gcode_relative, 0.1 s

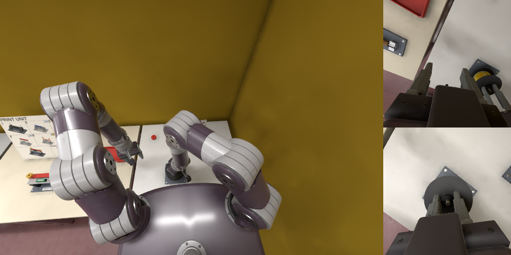R 311 76 101, 24 25 -94, 73 -68 0, 29. L 350 277 181, 0 0 -100, 29 -96 0, 62. Base. Camera 15 -5 909, 58 -5 -82, -8 -100 0

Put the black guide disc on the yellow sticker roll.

T1 G91 G1 X-0.4 Y-0.1 Z-0.5 A0.0 B0.0 C0.0 S53.7
T2 G91 G1 X10.7 Y-2.1 Z-2.9 A0.0 B0.0 C1.0 S61.7
